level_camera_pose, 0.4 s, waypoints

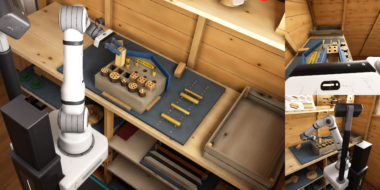R -21 948 1212, 82 24 -52, -53 -5 -85, 33. Base. Camera 2049, 6 71 70, 100 -9 0
R495737553582524448447495415033 B500500500

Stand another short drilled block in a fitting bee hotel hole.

R494744551580523444443499418000
